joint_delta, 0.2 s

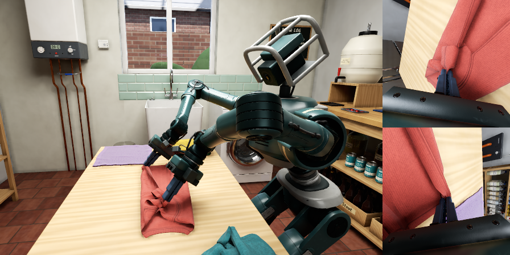R joints 112 32 -126 111 -128 56 5, 550 -131 826, 66 2 -75, 75 2 66, 4. L joints 116 32 -124 124 59 -77 29, 474 163 841, 60 23 -77, -71 -29 -64, 3. Torso joints 253. Base. Camera 491 795 1230, -13 -96 -26, -99 14 1

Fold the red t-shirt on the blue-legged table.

R497499499502490503507502 L493499498502488497519497 B500500500
